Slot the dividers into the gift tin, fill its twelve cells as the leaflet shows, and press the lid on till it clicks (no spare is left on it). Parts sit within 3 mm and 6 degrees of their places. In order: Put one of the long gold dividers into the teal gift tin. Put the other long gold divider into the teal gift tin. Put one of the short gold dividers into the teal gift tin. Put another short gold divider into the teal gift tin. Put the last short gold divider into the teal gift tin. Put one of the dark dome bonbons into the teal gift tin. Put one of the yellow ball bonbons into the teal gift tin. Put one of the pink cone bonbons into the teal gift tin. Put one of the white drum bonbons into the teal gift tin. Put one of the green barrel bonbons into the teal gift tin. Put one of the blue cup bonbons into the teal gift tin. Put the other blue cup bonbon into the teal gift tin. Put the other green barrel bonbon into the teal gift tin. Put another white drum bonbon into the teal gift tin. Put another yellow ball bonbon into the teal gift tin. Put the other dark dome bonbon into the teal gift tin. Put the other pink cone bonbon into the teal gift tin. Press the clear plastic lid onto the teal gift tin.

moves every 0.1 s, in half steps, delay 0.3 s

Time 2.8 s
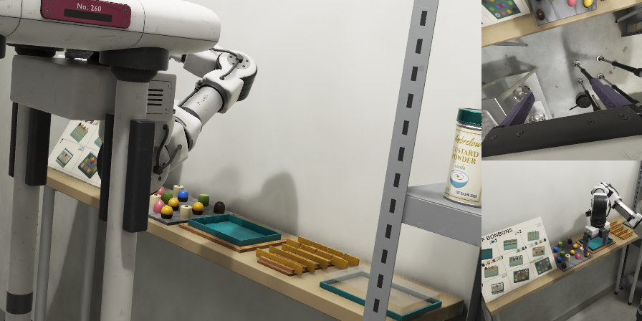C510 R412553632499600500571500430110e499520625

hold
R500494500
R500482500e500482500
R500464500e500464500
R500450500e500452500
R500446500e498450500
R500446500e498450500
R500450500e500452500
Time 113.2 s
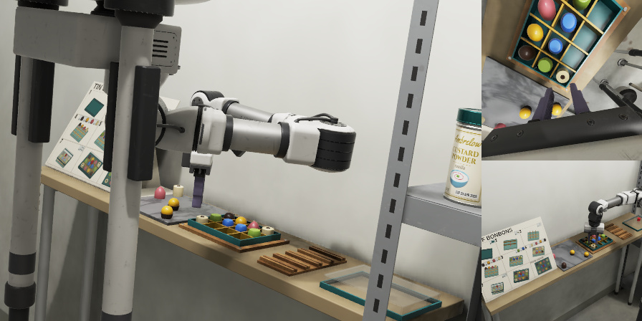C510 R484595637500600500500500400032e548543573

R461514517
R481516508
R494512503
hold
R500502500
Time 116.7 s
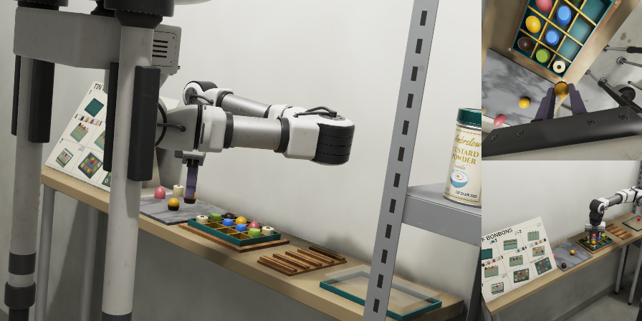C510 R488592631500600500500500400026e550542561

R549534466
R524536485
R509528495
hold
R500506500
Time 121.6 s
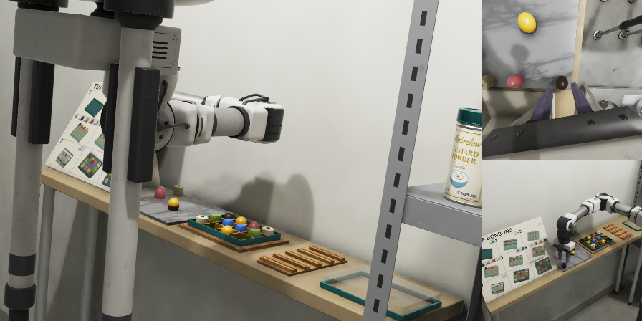C510 R441598672500600500450500414037e518543624

R498516500
R498524500
R500526500
R500520500
R500514500
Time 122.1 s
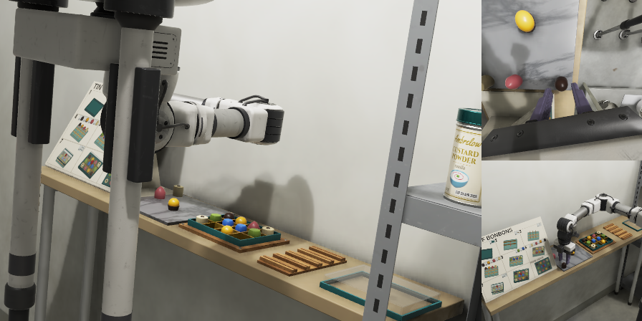C510 R441600672500600500450500414037e518544624

hold
hold
hold
R500500500500500500484
hold
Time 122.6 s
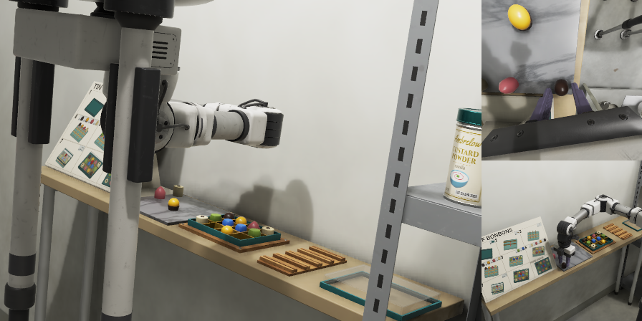C510 R441604672500600500450500414037e518545624

hold
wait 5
R500486500
R500470500
R509444493500498500500
R523430481500494500500
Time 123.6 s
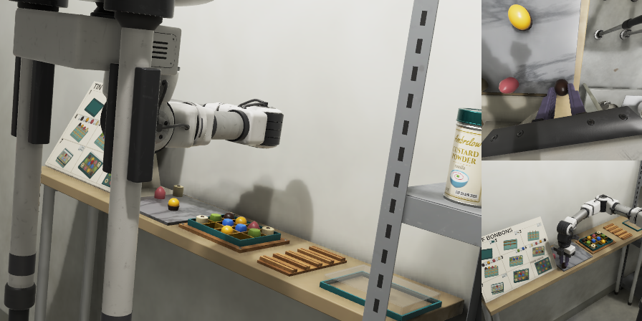C510 R441603672500600500450500414024e518545624

R550444460500490500500e548480456
R571472441500486500500e565496434
R586494429498484500500e573510419
R588500427498482500500e574510411
R587498427498482500500
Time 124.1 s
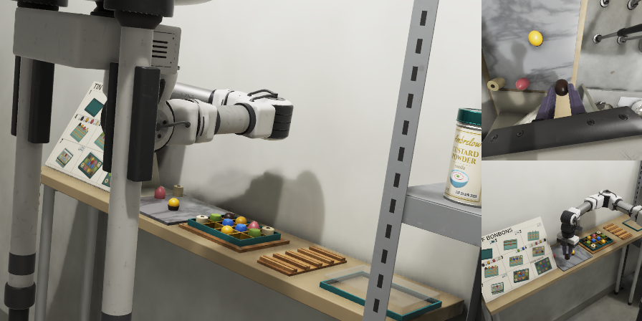C510 R449591665500600501455501411024e526540617

R587502425500484500500
R588500427500484500500
R588500427498484500500
R587500427498482500500
R587500427498482500500e531518375
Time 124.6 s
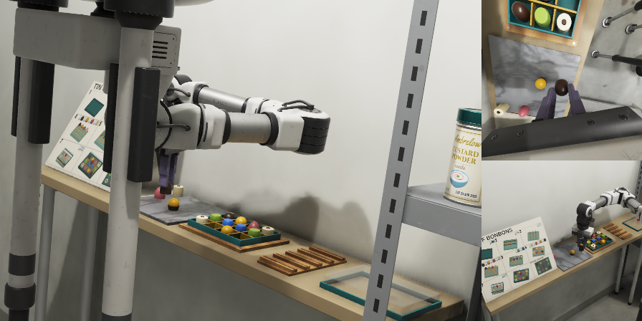C510 R471591647500600501469501405024e542542591

R587500427498482500500
R587500427498484500500
R587500427500484500500e503474359
R586500429500484500500e493470360
R586502429498484498500
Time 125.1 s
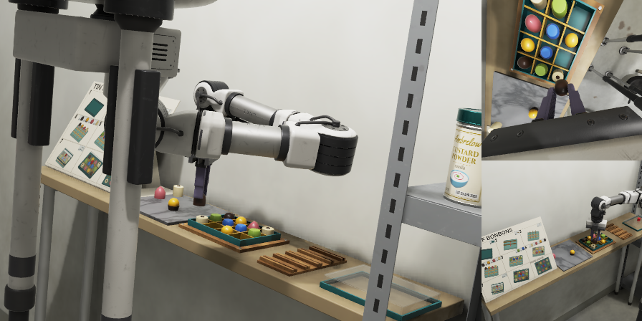C510 R493591628499600500484500401024e550545559

R577508436498484500500
R557524453498486500500
R534538472500490500500
R514540488
R504528497
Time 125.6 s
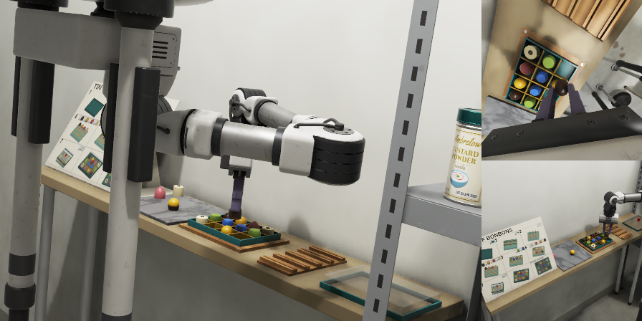C510 R512592612499600500497500400024e546544528

R500514500
hold
hold
hold
R500508500
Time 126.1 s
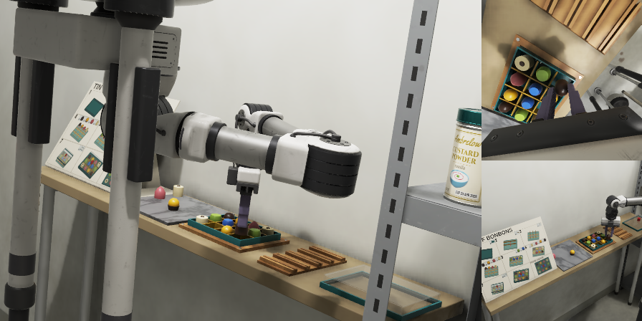C510 R514599610500600500499500400024e544547525

R502518502
R502524502
R500524500
R500520500
R500514500500500500508
hold
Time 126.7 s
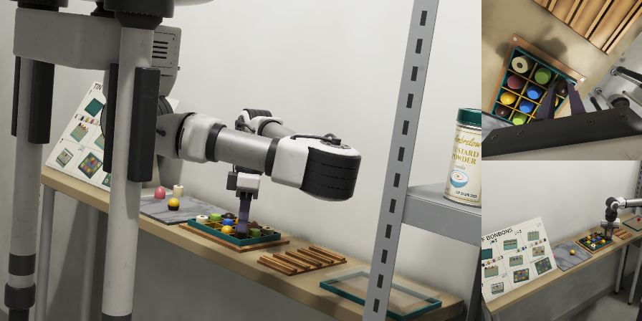C510 R514603611500600500499500400024e544549525

hold
hold
hold
hold
R500486500
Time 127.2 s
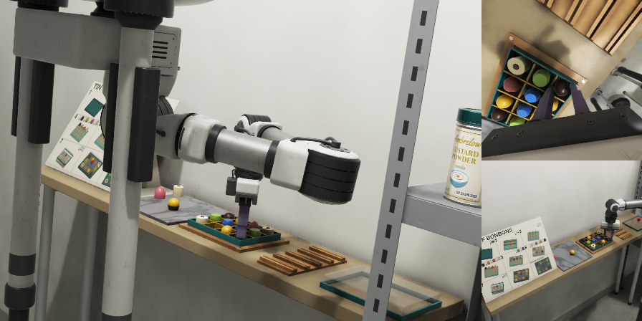C510 R514605610500600500499500400032e544550525

R498470502
R485454518499506506500
R471448538500512512507e516492549
R453462564502518516500e520504579
R440484585501522520500
R431500596501522520500
R430500598503522521500
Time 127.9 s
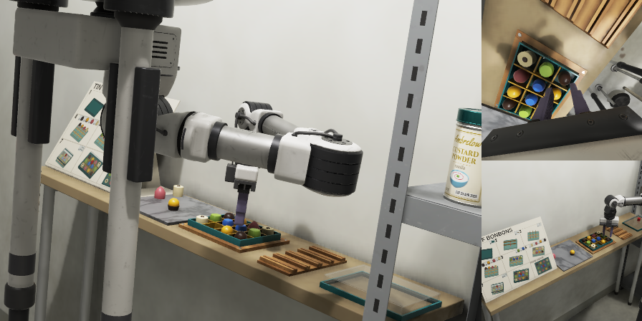C510 R511595616494600501494500400032e547547534

R431500596505522521500
R430498598507524521500
R430500600507524521500
R430498600507522521500
R432498600509522521500
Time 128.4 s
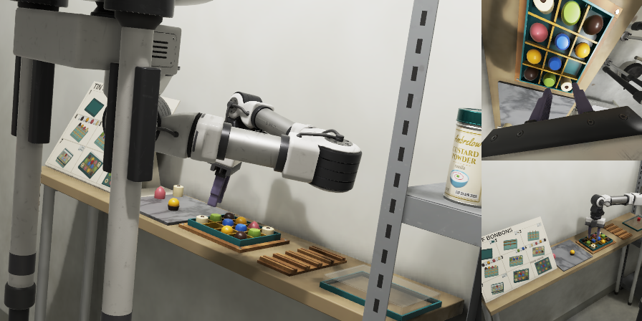C510 R494594639477597505475499403039e549552560

R432498600511524520500e477534578
R432498600512524518500e476532573
R432498600512522518500
R436498598512522518500
R439498593512522518500
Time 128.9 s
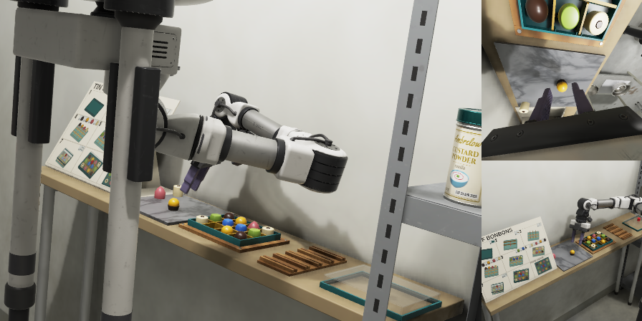C510 R476594664463591517456499410039e545558581

R449502580512520516500
R459506563511516512500
R476512541
R489514521504504503500
R499512506
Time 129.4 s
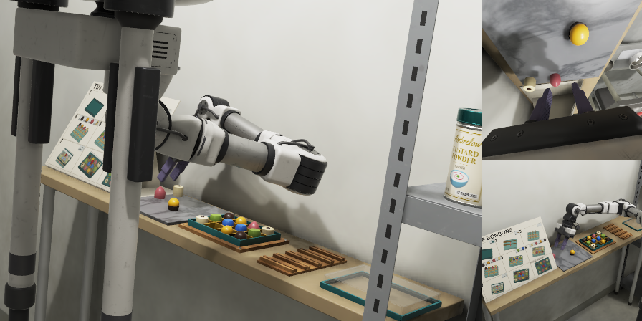C510 R461594686455584532441499419039e538563595

hold
hold
R500500500
hold
R502508500
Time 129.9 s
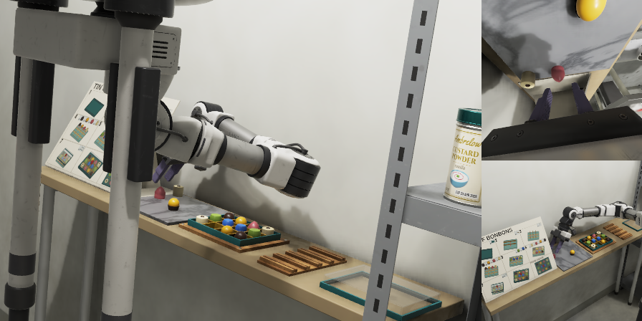C510 R459596690454582535439500421039e537564596

R504520503
R506534503
R502542500
R500540498
R500530500
R500516500
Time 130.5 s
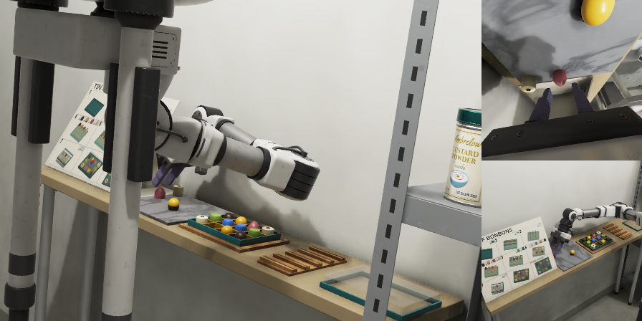C510 R460601690455582535439500421039e536567595

hold
hold
hold
R500500500500500500485
hold
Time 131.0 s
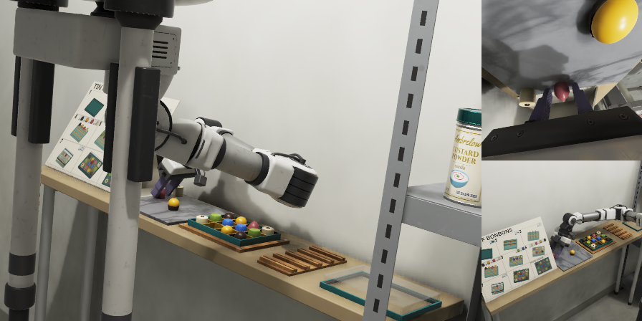C510 R460606690455582535439500421039e536569595

hold
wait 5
R504488497
R512480487
R528480469
R542492455
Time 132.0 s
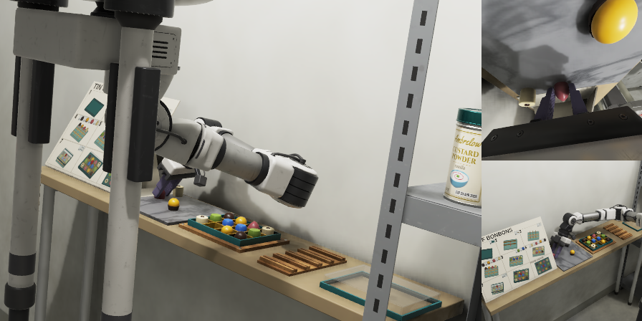C510 R460606690455582535439500421028e536569595

R544502456
R535510464
R519514478500500500500
R507516491500500500510
R500510498
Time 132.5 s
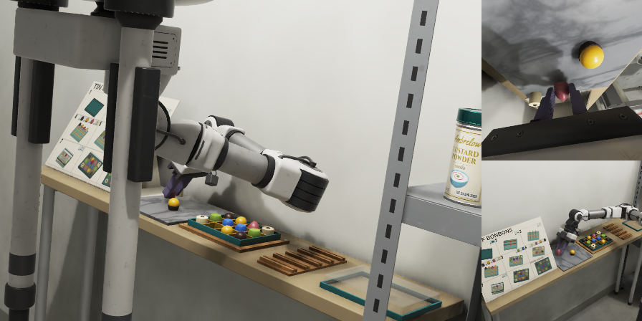C510 R469604681455582535439500421028e541569583

hold
hold
hold
hold
hold
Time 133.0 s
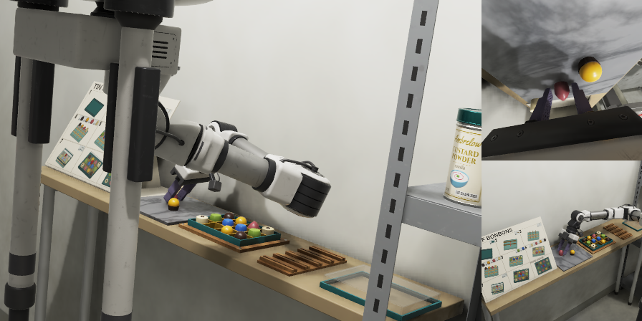C510 R470606680455582535439500421038e541570582

hold
R500490500e500502500
R500478498
R500472498497492496500
R503472496491482489500
R503478494487468478500
R505482493484458470500
R505484493484452466500
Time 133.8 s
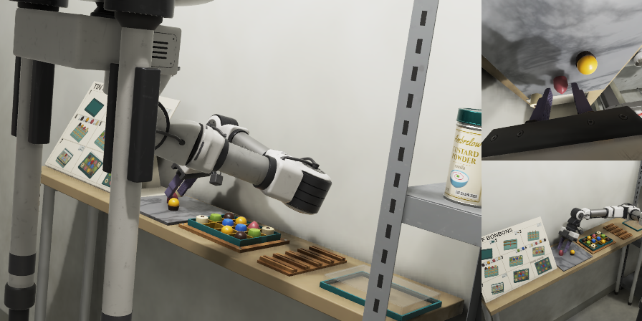C510 R470601679455584531443500418038e541566585

R505484495487452464500
R502484498489452464500
R500486502493452463500
R497494508497452461500
R497502510499454464500
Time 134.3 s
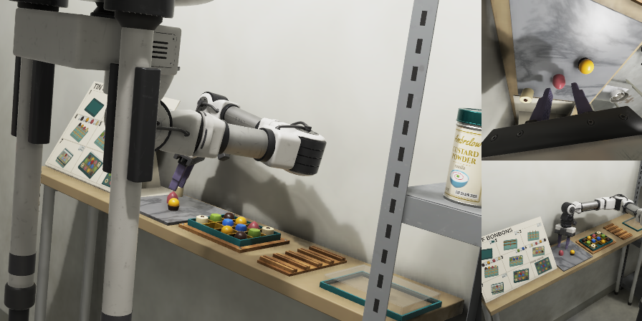C510 R471597678475597506479500402038e537549601

R497508510499466474500
R497510506500482486500
R500510502501494494500
hold
hold
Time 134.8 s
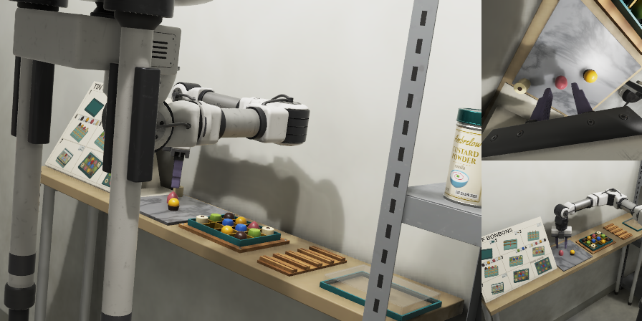C510 R470597680499600500512500401038e530540612

hold
R496510499
R494520499
R494530499
R498532500
R500526500
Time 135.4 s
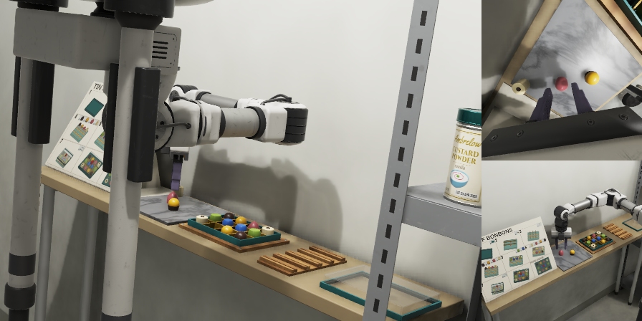C510 R469600680500600500512500401038e530541612

R500516500
R500508500
hold
hold
R500500500500498500486
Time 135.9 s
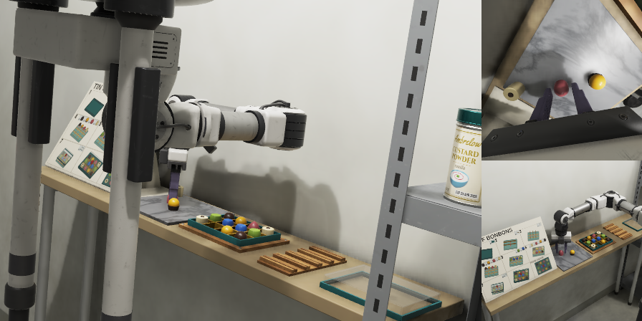C510 R469605680500600500512500401038e529544613

hold
hold
hold
hold
hold
hold
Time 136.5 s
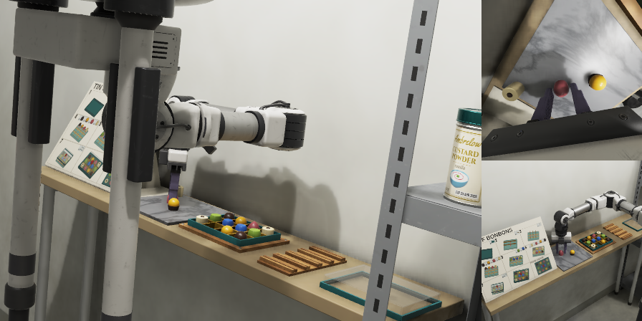C510 R469605680500600500513500401028e529544613

hold
R500486500e500500500
R502470498
R505444491500502500500
R513430478
R529444447500504500500
R545472421500506500500
R555492404500508500500
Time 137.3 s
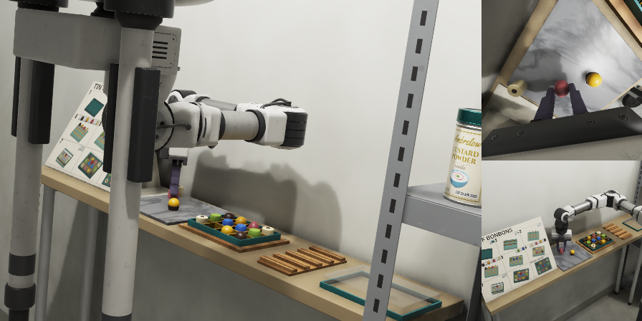C510 R470598679500600500512500401028e531540611

R556498401498508500500
R556500401498506500500e548506396
R556502401498506500500e541508392
R556502401498506500500e535512388
R553502402498508500500
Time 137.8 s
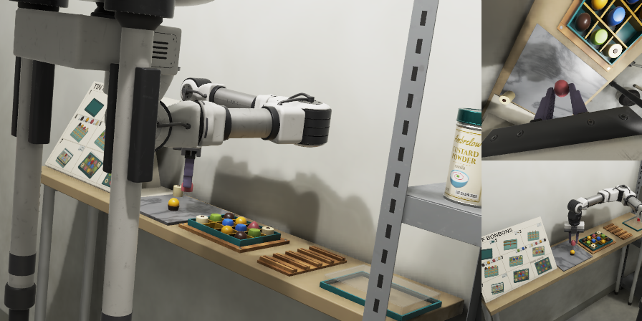C510 R481592658500600501507501400028e543538589

R551500406
R548506410500506500500
R540518431
R526532455498504502500
R511534479
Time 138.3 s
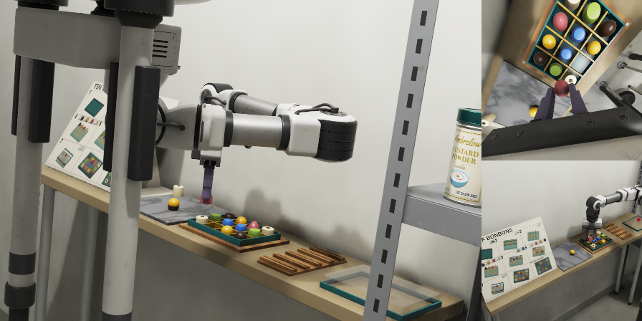C510 R494592634500600500502500400028e550540559

R503526492500502500500
R500512498
R500504500
hold
hold
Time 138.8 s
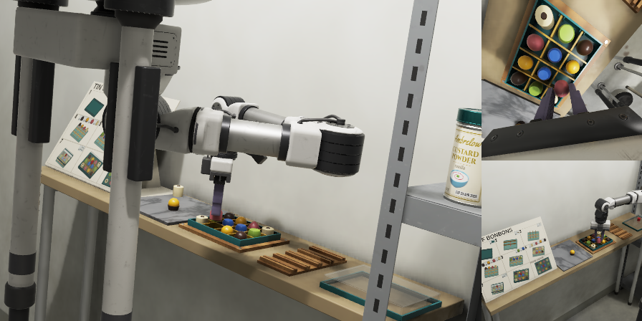C510 R499599626500600500499500400028e550543550

R500508500
R498518500
R498526500
R498524502
R500520500
R500512500500500500510
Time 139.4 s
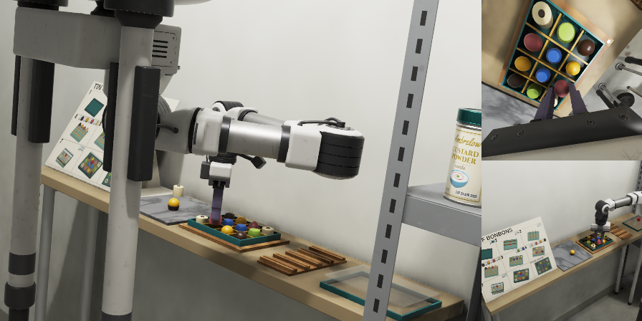C510 R499602626500600500499500400028e550545551

R500506500500500500506
hold
hold
hold
hold
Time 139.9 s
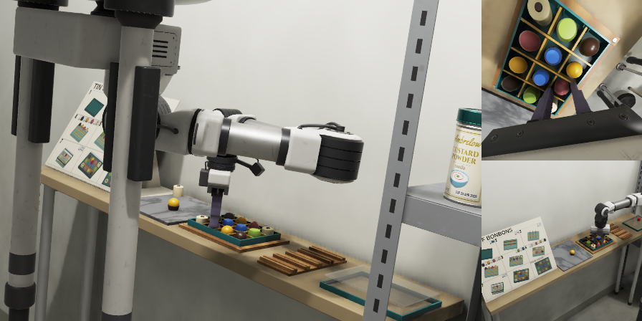C510 R499605626500600500499500400038e549546551

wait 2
R500486500
R504468497
R518448486500508500500
R536440471500514500500e497478449
R559456449500520500500
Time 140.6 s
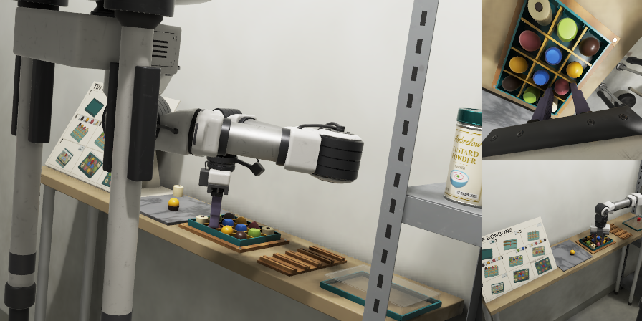C510 R499603626500600500499500400034e550544550

R579482434500524500500
R591498425498526500500
R591502423498524500500
R591502423500524500500
R591500423500524500500e451508399
